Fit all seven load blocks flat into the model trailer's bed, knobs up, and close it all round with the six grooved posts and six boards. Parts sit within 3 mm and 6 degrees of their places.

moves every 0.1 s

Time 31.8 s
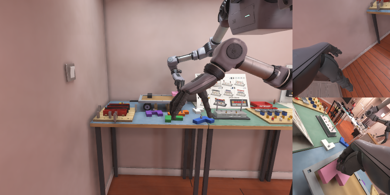C515 R570568587494599492544495411005t515535624i521555626m505554625r488543556l472541551e624488578 L540545381501600490600498491096t515512623i526395624m505394625r484394622l460398603e641519386

R500507500
R500508500
R500509500
R499511500
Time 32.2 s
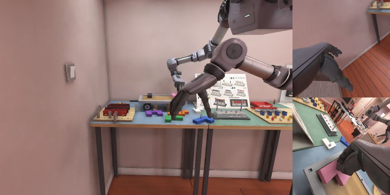C515 R570571587494599492544495411005t515535624i521555626m505554625r488543556l472541551e622491576 L540545381501600490600498491096t515512623i526395624m505394625r484394622l460398603e641519386

R500510500
R501507500
hold
hold
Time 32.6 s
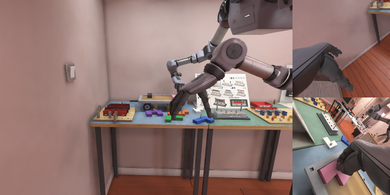C515 R571574587494599492544495411005t515535624i521555626m505554625r488543556l472541551e621493574 L540545381501600491600498491096t515512623i526395624m505394625r484394622l460398603e641519386

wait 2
R500501500t501510497i499492497m500496498
Rt500501500i500500501m500499500
Rt500499500i500501500m500501500
hold
Rt500499500i500500499m500501500
Ri500501500m500501500
Rt500495500i500505500m500505500
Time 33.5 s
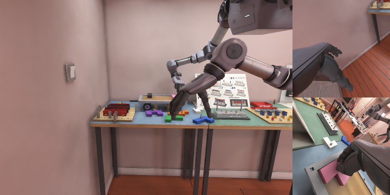C515 R570574587494599492544495411009t514533624i521558626m505556626r488543556l472541551e621493574 L540545381501600491600498491096t515512623i526395624m505394625r484394622l460398603e641519386

Rt501490500i501511499m500512499r500498505l500498504
Rt501486500i501512499m500513499r500497506l500499504
Rt501486500i501508500m500509500r500498507l500499504
Rt500489500m500503500r500499505l500499504
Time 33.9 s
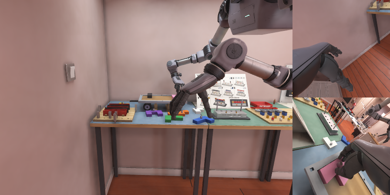C515 R571574587494599492544495411032t515522624i522569625m505569625r489540562l473539555e621493574 L540545381501600491600498491096t515512623i526395624m505394625r484394622l460398603e641519386

Rt500492500r500500504l500499504
Rt500495500l500499503
Rt500497500
Rt500499501r500500501
Rt500500501
Rt500501501
Rt500502501
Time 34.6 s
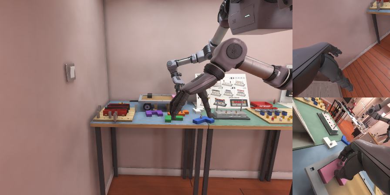C515 R570574587494599492544496411036t515518624i523570626m505569625r489540566l473538559e621493574 L540545381501600491600498491096t515512623i526395624m505394625r484394622l460398603e641519386

hold
R500497498t500503500
R500490497
R499481495500502500500t500505500i500496500m500497501
